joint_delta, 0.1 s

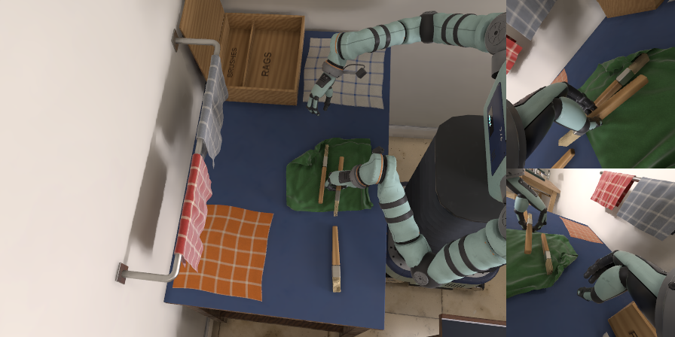R joints 33 42 -20 99 93 -72 13, 514 -162 90, -7 34 -94, 75 64 17, 18, tips 13 24 105, 18 55 105, 4 55 105. L joints 32 19 -39 116 42 -120 92, 447 68 50, 0 0 -100, -100 -1 0, 8, tips 12 -28 104, 17 -48 106, 3 -50 105. Torso joints 237. Base. Camera 519 560 1364, 13 -37 -92, -99 -12 -9

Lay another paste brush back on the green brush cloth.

R500500500501500500500501t500500500i499500500m500500500 L530463474452482510514492t502487496i500510496m500503498 B500500500
